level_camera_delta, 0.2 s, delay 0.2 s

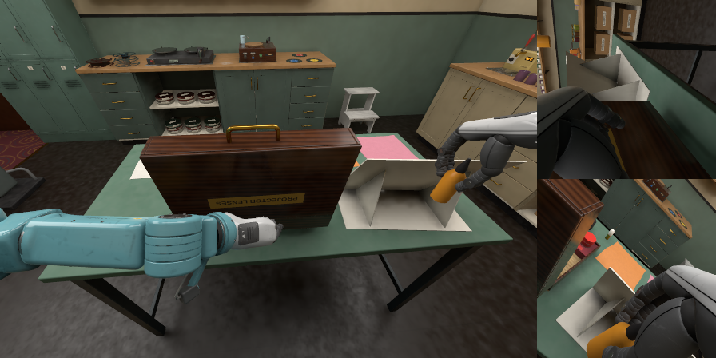R 329 242 274, 0 100 0, -8 0 100, 24, tips 15 26 124, 21 65 125, 4 65 125. L -27 393 269, -6 74 67, -100 0 -9, 69, tips 15 12 123, 16 -101 125, 6 -44 74. Base. Head -5 42. Camera 595, 0 67 74, 100 0 0

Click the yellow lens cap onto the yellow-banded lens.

R500500500500500500485t500507499i500497499m501495499 L497517505500500500479t500486501i500511501m500500500 E501500
